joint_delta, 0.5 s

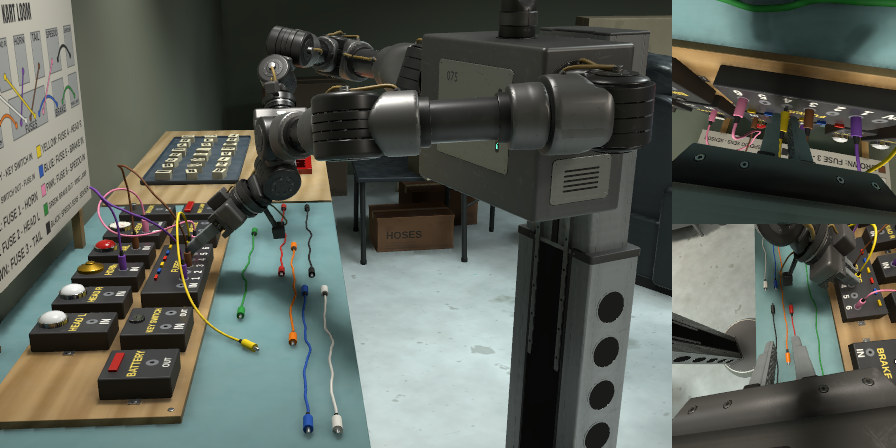R joints 110 92 -96 137 -61 26 73, 346 -341 180, 18 61 -77, 96 -27 0, 23. L joints 88 -21 -105 74 -51 -41 -35, 563 -241 74, 65 -38 -65, 50 86 0, 12. Torso joints 709. Base. Camera 883 1103 536, -39 -87 -30, -91 41 -1

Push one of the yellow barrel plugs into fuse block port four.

R497498497495502499495500 L473499481481536492473489 B500500500
